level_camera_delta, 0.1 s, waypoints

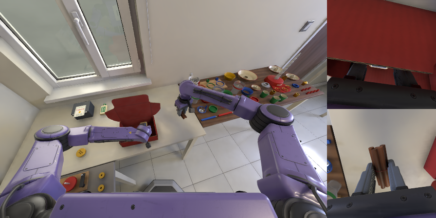R 119 576 426, 0 100 0, -88 0 -47, 29. L -136 686 366, -13 81 58, -97 0 -22, 52. Base. Head 0 52. Camera 723, 0 78 62, 100 0 0

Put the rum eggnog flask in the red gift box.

R501499499500499500493 L499515500500500500490 B499500500 E504498
